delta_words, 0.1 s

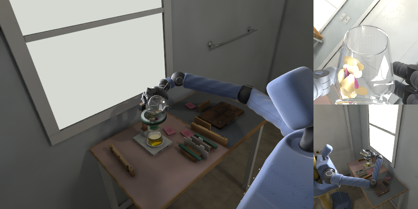R -49 581 929, -21 -10 -97, -77 -60 22, 76, tips 0 -52 177, 15 46 178, -15 47 178. Base. Camera 880, -4 53 85, 100 7 0

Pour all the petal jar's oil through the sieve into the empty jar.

R right 0 tipaway 0 close 15t500524496i500482497m500482497 B500500500
